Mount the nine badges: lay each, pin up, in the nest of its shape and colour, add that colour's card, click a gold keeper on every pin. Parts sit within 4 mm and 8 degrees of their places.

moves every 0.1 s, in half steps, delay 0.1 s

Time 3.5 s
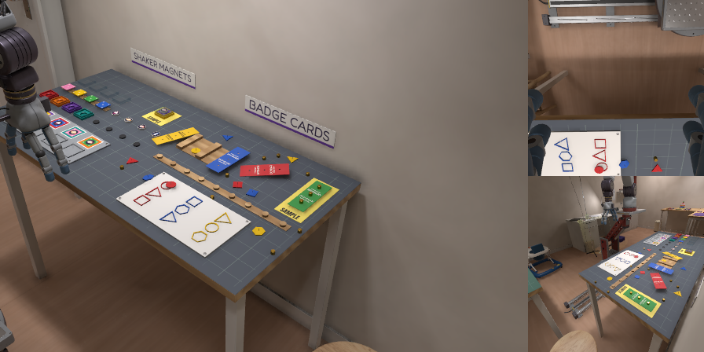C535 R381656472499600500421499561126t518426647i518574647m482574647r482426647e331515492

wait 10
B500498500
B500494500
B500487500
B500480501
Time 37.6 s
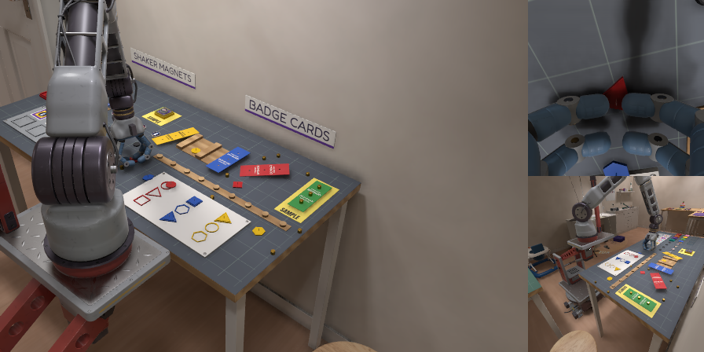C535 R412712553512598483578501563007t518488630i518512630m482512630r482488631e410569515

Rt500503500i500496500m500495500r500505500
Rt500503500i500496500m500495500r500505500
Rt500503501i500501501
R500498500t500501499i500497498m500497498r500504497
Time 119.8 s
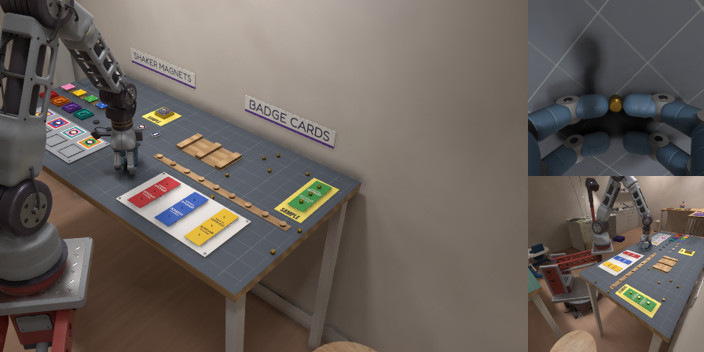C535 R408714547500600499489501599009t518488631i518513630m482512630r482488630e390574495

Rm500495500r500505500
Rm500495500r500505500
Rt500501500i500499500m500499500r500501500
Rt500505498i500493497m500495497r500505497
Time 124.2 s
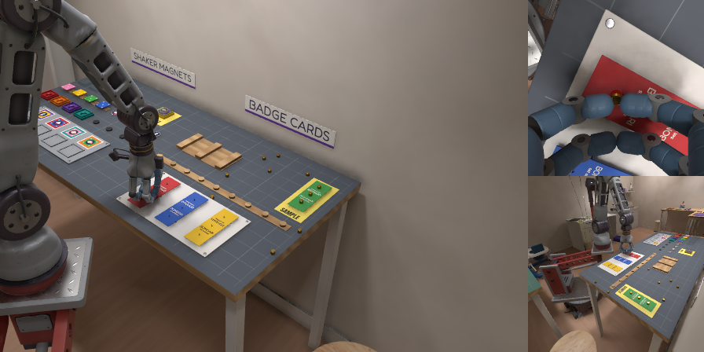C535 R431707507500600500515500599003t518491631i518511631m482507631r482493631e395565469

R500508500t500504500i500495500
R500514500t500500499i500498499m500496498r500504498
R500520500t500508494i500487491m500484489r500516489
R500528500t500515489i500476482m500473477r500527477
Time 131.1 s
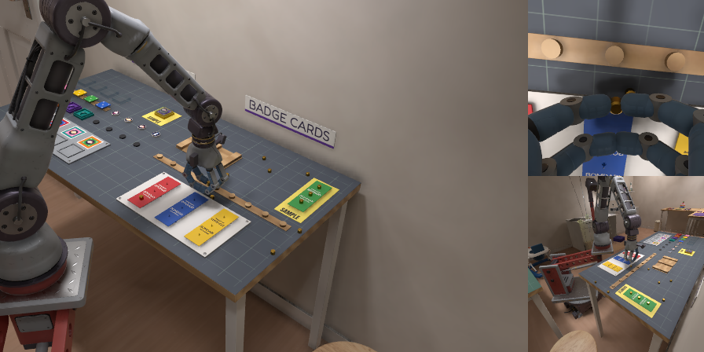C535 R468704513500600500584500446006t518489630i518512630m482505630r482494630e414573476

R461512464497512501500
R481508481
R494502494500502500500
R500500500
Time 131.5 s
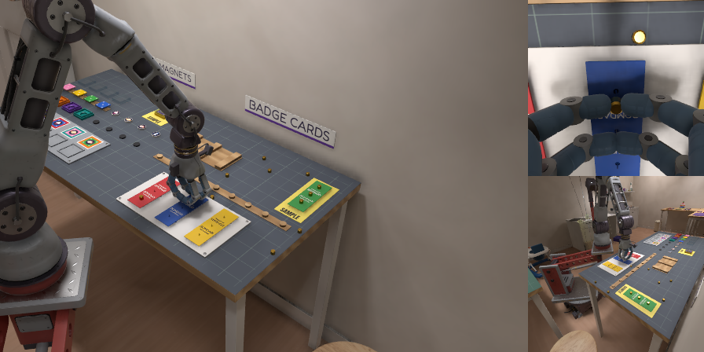C535 R459706505500600499579499438006t518489630i518512630m482505630r482494630e409570472

hold
R502502501499500502500
R504508505496500502500
R505516508492500502500
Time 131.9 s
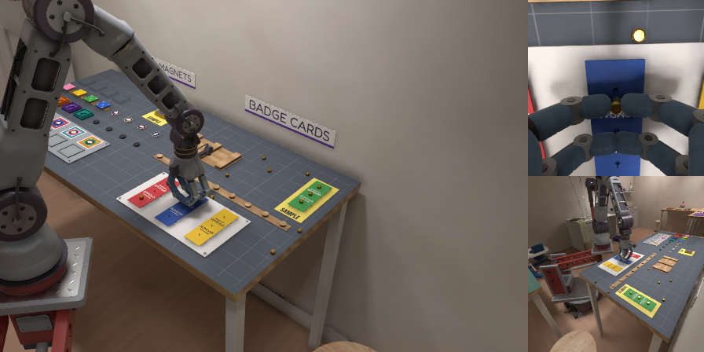C535 R459706505500600499579500438006t518489630i518512630m482505630r482494630e410570472

R504516505
R503514502t500507496i500490495m500490494r500510495
R500510500t500502498i500496498m500496498r500504498
R499508502t500499500i500500501m500500501r500501500
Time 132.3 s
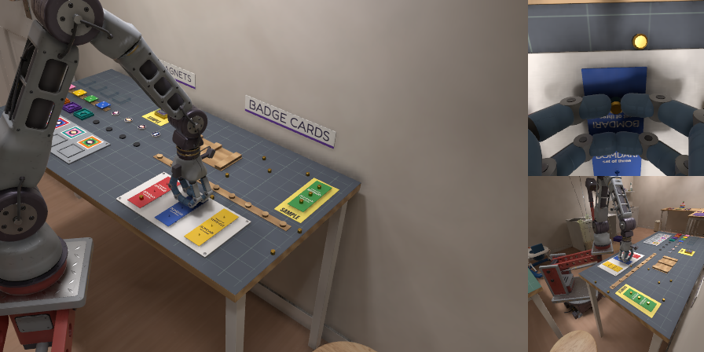C535 R460709506499600496579498438006t518489630i518512630m482505630r482494630e413572475

Ri500501500m500501500r500499500
R500502500t500499500
Rt500499500i500501500m500501499r500499499
Rt500497500i500503500m500502499r500497499
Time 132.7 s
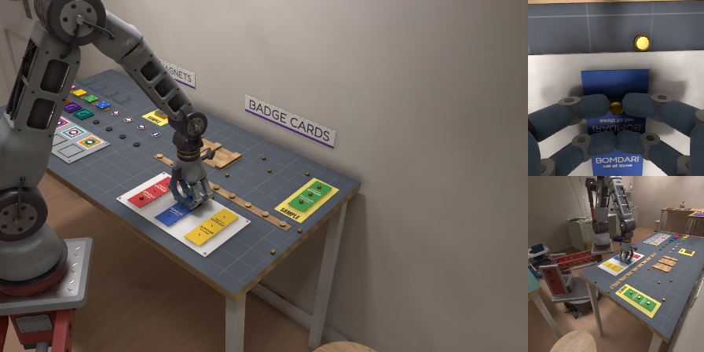C535 R460710506499600496579498438009t518488630i518513630m482507631r482493630e413572475

Rt500496500i500504500m500503500
Rm500503500r500497500
R500498500502500501500t501500500i500501500m500506500r500496501
R499492497504500500500t500502500i500499500r500496501
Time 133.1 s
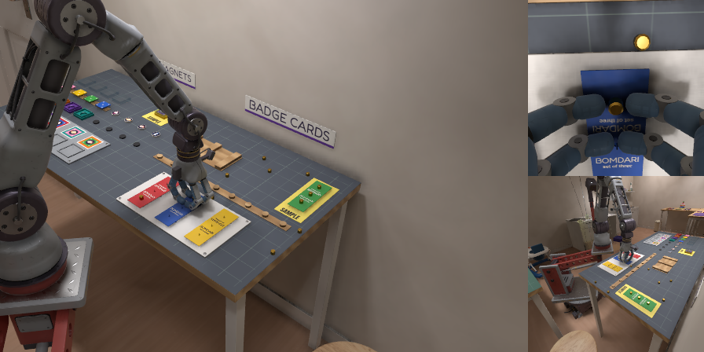C535 R460711506499600496579498438016t518484631i518516630m482509631r482490630e413573475

R499486497507500500500t500505500i500497500m500496500r500502501
R499484497t500506500i500495500m500495500r500504500
R500488500t500505500i500495500r500505500
R500496500t500504500i500495500m500495500r500505500
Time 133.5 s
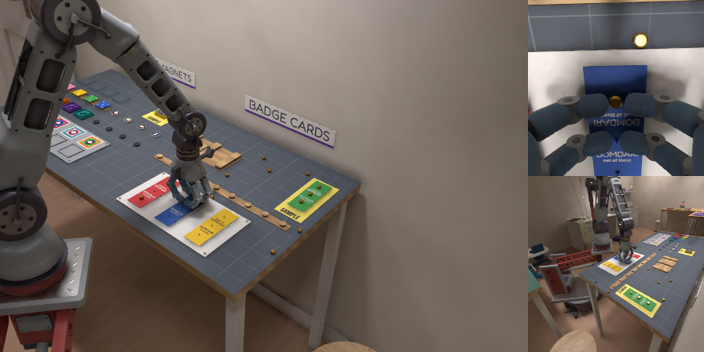C535 R460708506499600499579500438010t518488631i518514631m482509631r482489631e411571473

R500502500t500504500i500495500m500496500r500505500
R500504500i500495500
R500508500t500504500i500495500
R500514500t500502499i500496498m500495497r500505497
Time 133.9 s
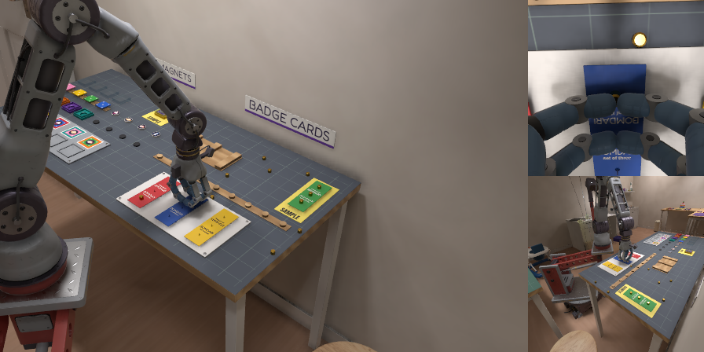C535 R460708506499600499579500438000t519493631i518508631m482506631r482493631e411571473

R500520500t500510493i500484489m500481487r500519487
R498528499t500517486i500474478m500471474r500529474
R498528499t500520484i500470473m500468468r500532468
R498526499499500502500t500519486i500471476m500469469r500531469
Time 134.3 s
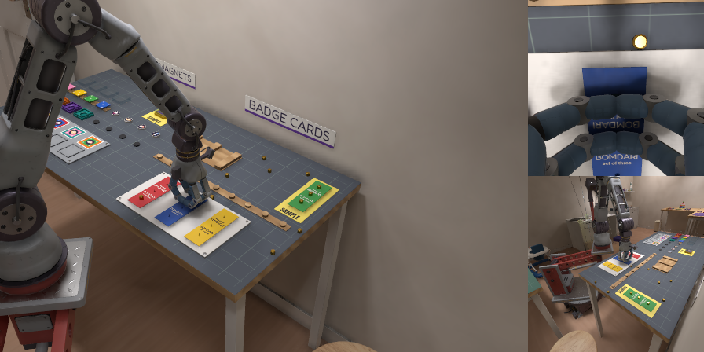C535 R460709506500600500579500438000t519496627i518506627m482505630r482495630e412572473

Ri500470478m500469470
Rt500519488
hold
R498522499
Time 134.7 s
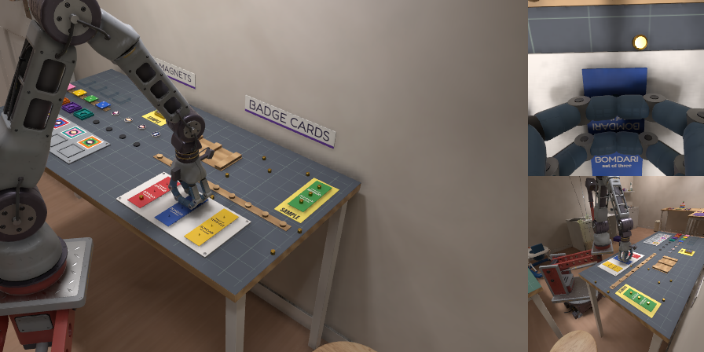C535 R460710506501600501579500438000t519496626i518507626m482505630r482495630e412571473

R498512499t500519487i500470477
R498496499495500504500t500517488i500472479m500470472r500530472
R500474500494500506500t500509494i500482489m500481484r500519484
R507458504490500508500t500495500i500500499m500500497r500500497
R519458512482498514500t500489502i500510502m500510500r500490500
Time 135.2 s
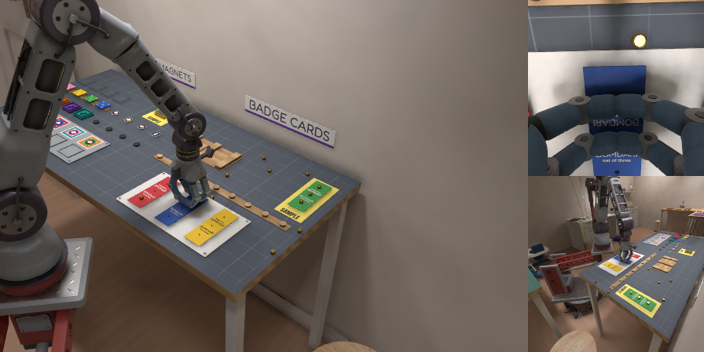C535 R460707506499600499579501438000t519496628i518506628m482505630r482495630e411571473

R530474516473498521500t500490502m500511501r500490501
R535488520468498525500
R535500520468498525500m500504501
R532514517470498521500
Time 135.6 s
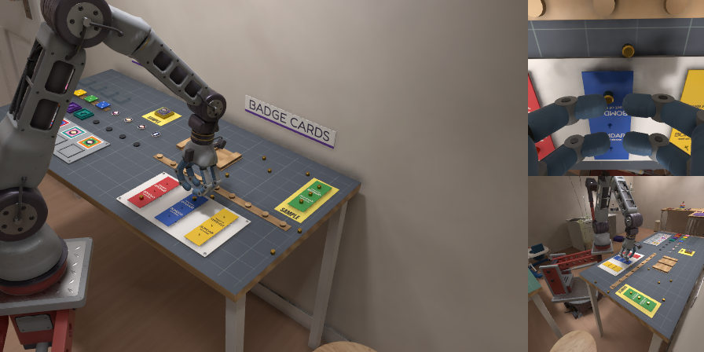C535 R465701508486597483579501439013t519485630i518514630m482514630r482486630e417575479

R528526515474498519500
R520532513479498515500
R514530508486498510500
R507516504
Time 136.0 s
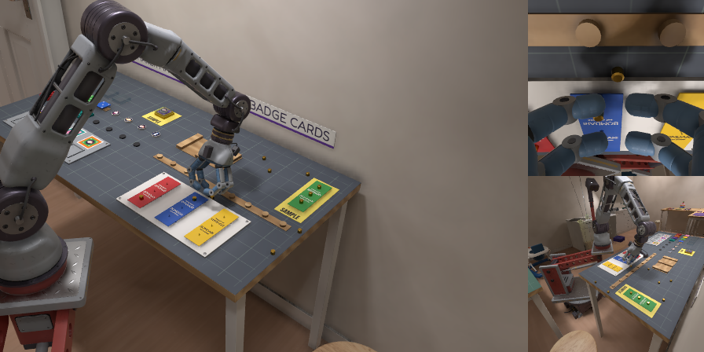C535 R470705511473589464580500440015t519484630i518515630m482515630r482485630e430587490

hold
hold
hold
R500508500
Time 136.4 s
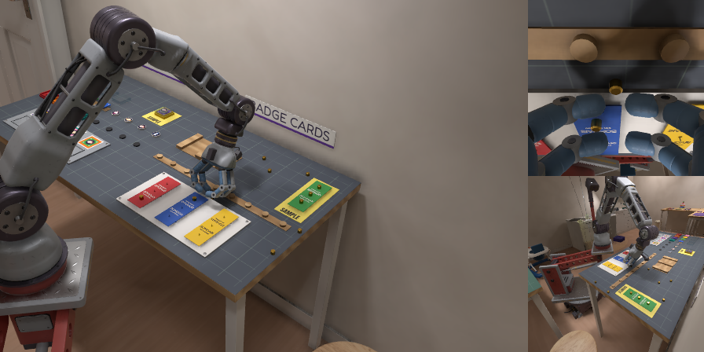C535 R471707512471588462580500441015t519484630i518515630m482515630r482485630e432590492

R501514498
R501518498
R500516500t500502500i500499500m500499500r500502500
R500512500t500506500i500495500m500495500r500505500
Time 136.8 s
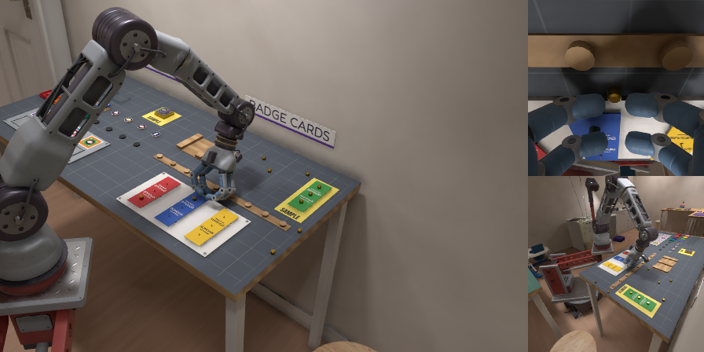C535 R471710511471588462580500441015t519484630i518515630m482515630r482485631e433591492

R500506500
Rt500504500i500495500m500495500r500505500
Rt500498500i500501500m500495500r500505500
Rm500495500r500505500
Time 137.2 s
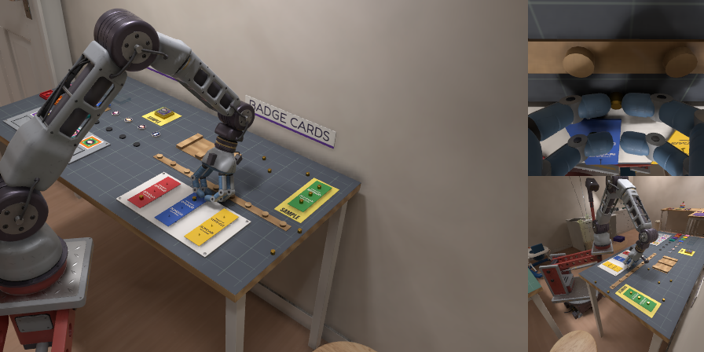C535 R471711511471588462580500441008t519489631i518513631m482510630r482490631e433592493

Rm500495500r500505500
Rt500502499i500496499m500498499r500502499
Rt500506497i500491495m500494495r500507495
Rt500510495i500486493m500489492r500511492
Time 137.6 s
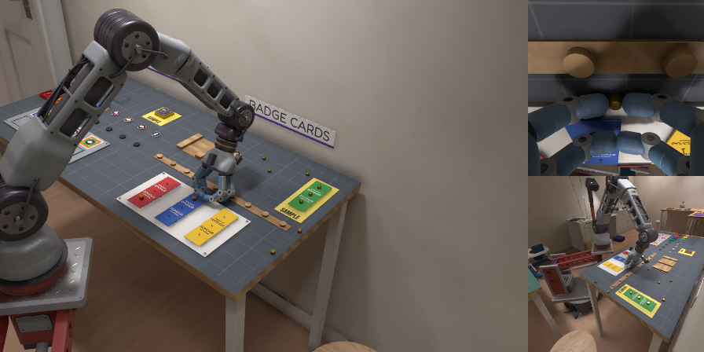C535 R471711511471588462580500441009t519487630i518512631m482507631r482494631e433592493

R500492500i500486492m500488492r500512492
R498482499
R492468495498502499500t500509495
R482460487498504499500
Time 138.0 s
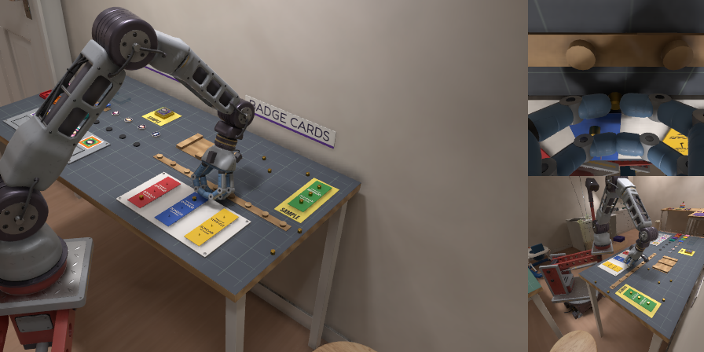C535 R471708511472588462580500440006t519489630i518511630m482506629r482495629e433591492

R460462470500512500500
R440472453500518500500
R430488447500522500500
R435502450499520502500
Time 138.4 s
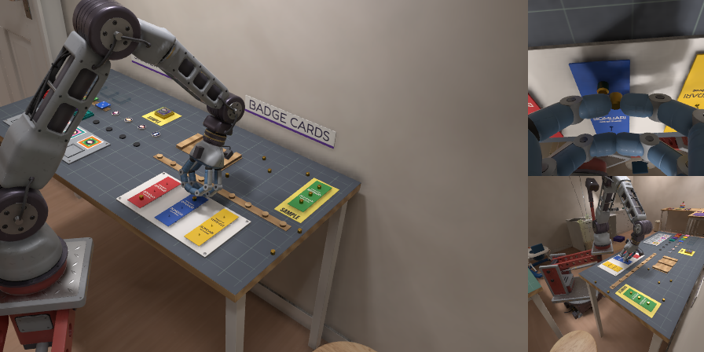C535 R461702504469588464574499433006t519489630i518511630m482506629r482495629e426583486

R449510461499516502500
R465512473500512500500
R481508486
hold
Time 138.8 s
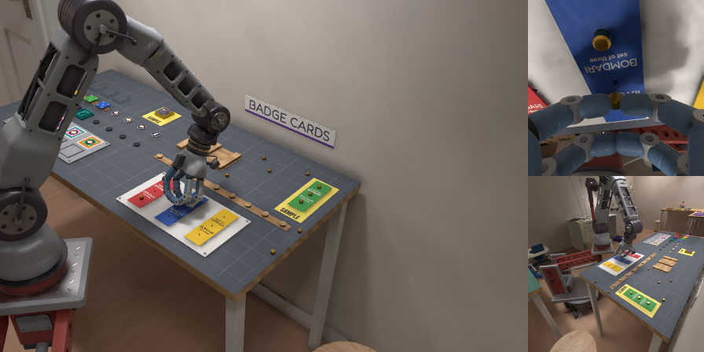C535 R452703497465588468567499425006t519489630i518511630m482506629r482495629e421578481

hold
hold
R503508502501500503500
R504514505
R504516505
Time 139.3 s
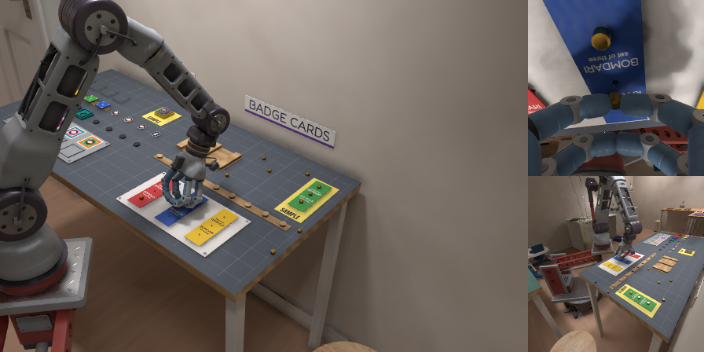C535 R452705497464588468567500425006t519489630i518511630m482506629r482495629e422578481

R502512501t500506496i500489494m500492495r500509495
R500510500t500502499i500496499m500497499r500503499
R498508499t500499500i500501500m500500501r500500501
Rm500501500r500499500
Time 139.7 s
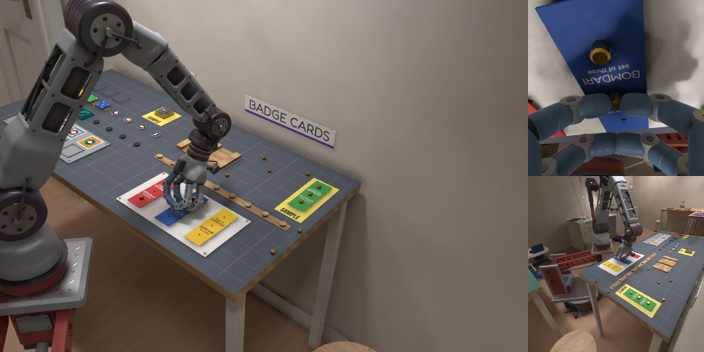C535 R452707497464588468567500425007t519489630i518512631m482506629r482494630e424580482

R500502500t500499500
Rt500499500i500501500m500501499r500499499
Rt500497499i500503499m500502499r500497499
Rt500496500i500504500m500503500
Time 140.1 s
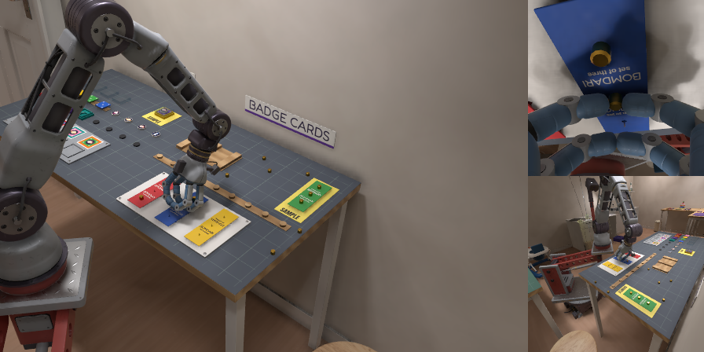C535 R452707497464588468567500425010t519487631i518513631m482508629r482493630e424580482

Rt500497500i500503500m500503500r500497500
R500498500502500497500t500500501i500501500m500505501r500495501
R498494499508500491500t500501500i500498500
R498490496514500485500t500505500i500497500m500498501r500502501
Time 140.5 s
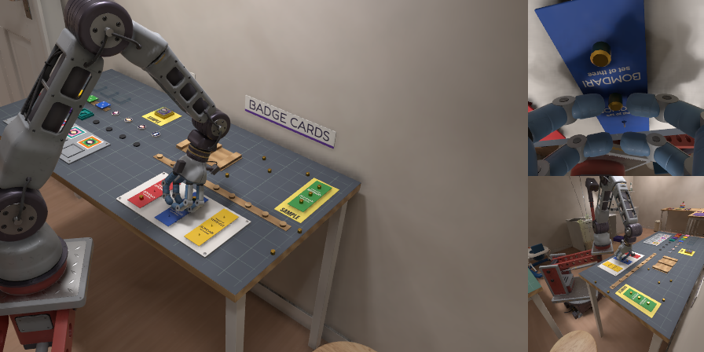C535 R452707497465589469567500425016t519484631i518516630m482512630r482488630e423580482

R498490496521500478500t500506500i500495500m500496501
R497496498524500473500t500506500i500495500r500505500
R498502499525500471500t500504500i500495500m500495500r500505500
R498506499525500471500t500504500i500495500m500495500r500505500
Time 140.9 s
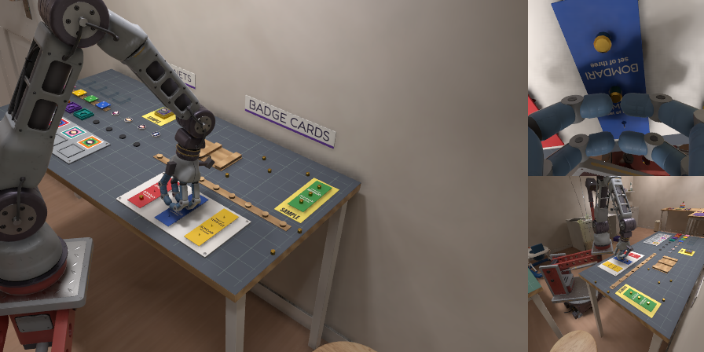C535 R452706497481597483567501425004t519491631i518511630m482509631r482491631e415573475

R498506499525500471500t500504500i500495500r500504500
R498506499520500475500t500504500i500495500
R500506500511500486500t500503497i500493496m500492495r500508495
R500508500t500503497i500494496m500492495r500508495
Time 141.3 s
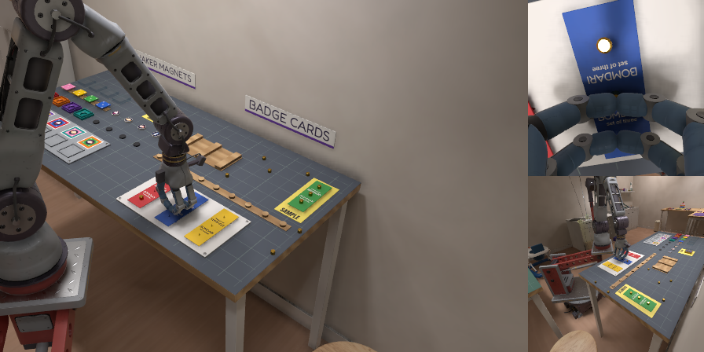C535 R452708497499600499567500425000t519494631i518507631m482507632r482494632e406568468

R500514500t500508494i500487491m500485490r500515490
R500520500t500516488i500476481m500474479r500526479
R500526500t500521483i500469472m500467468r500533468
R498530499
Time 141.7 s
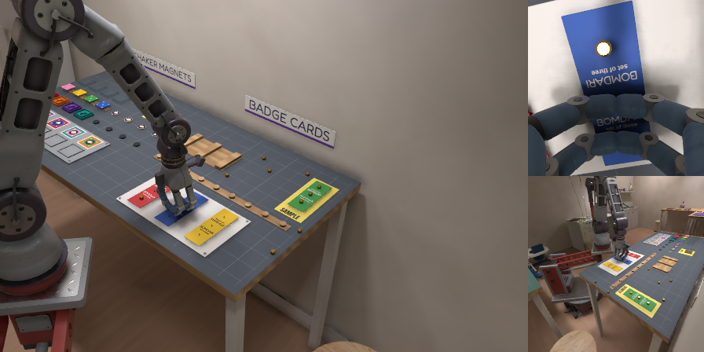C535 R452709498501600501567500425000t519496627i518506627m482505630r482495630e406568468

R497526498t500520486i500470476r500532469
hold
hold
hold
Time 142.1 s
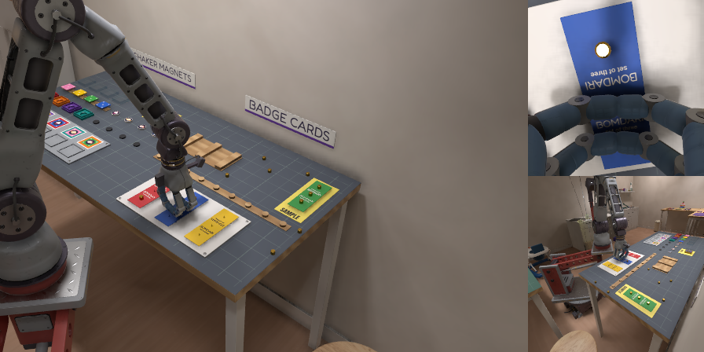C535 R453709498501600502567500425000t519496626i518506627m482505630r482495630e407568468

hold
hold
hold
hold
hold
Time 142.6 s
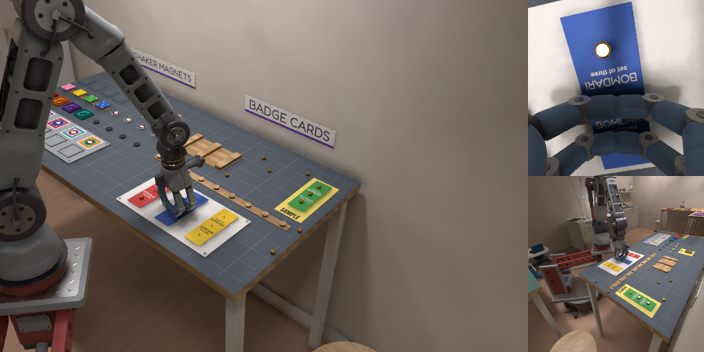C535 R453709498501600502567500425000t519496627i518506627m482505630r482495630e407568468

R497516498
R497504498t500519487m500468470r500531470
R502482501t500513491i500477484m500476479r500524479
R514462508498502503500t500499499i500495497m500494494r500505494
R547460527499508502500t500489502i500509501m500509500r500491500
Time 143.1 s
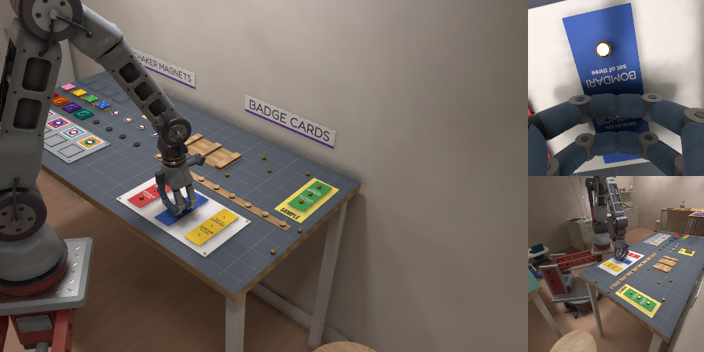C535 R453707498500600500567500425000t519496629i518505629m482505630r482495630e406568468

R578474544499512502500t500489502i500511502m500511501r500489501
R595488555497514501500
R599494557500514500500
R599500560500514500500t499499500m500502500
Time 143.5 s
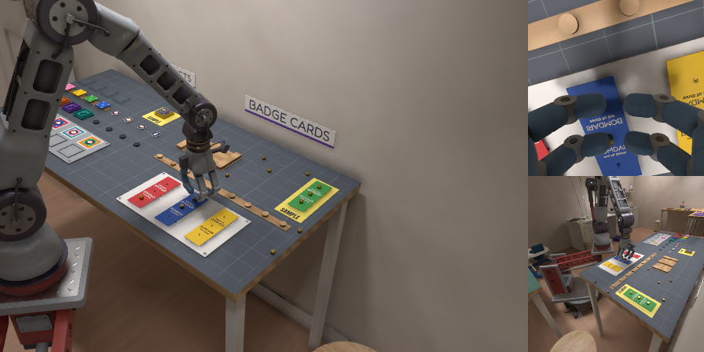C535 R469702507499600499560500420014t519485631i518515630m482515631r482486630e411571471

R600500558500514500500
R600502558500514500500
R602502556501514498500
R600504558501516498500
